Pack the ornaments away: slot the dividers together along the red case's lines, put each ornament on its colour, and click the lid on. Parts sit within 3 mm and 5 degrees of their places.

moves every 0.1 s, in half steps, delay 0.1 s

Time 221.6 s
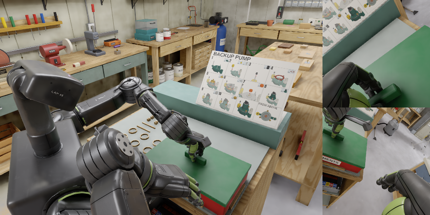C529 R499600328501600500587500549096t515488623i521606624m504606625r487607622l472604602e502588254 L529640409505600500438503421010t514465624i523441626m505440624r490458556l478459551e467588453

L498498500t502482494i499510497m501508497
L498500500t500501500i500501500m500501500
Lt500502500i500498500m500498500
L498496500t500504500i499496500m499496500
L498474500t500510500i500489500m500489500r500501502l500501501e498480494
L498444502t501522500i500478499m500477500l501503503
L494418504t501520500i500479499m501480500r500501506l501502505
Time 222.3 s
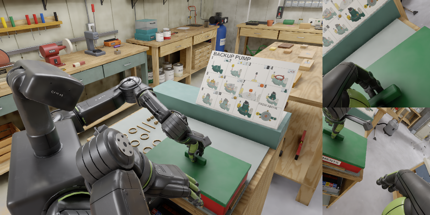C529 R499600328501600500587500549096t515488623i521606624m504606625r487607622l472604602e502588254 L529638409505600500438503422021t514471624i523436626m505435625r490458557l478459551e467587452

L486406512500498500500i500487499m501488500r500501504e474432497
L469408525m501497500e458422509
L453420537r500500502l500500502e441426525
L437448551r500500502e435452543
L427472560r500500502l500500502e433480557
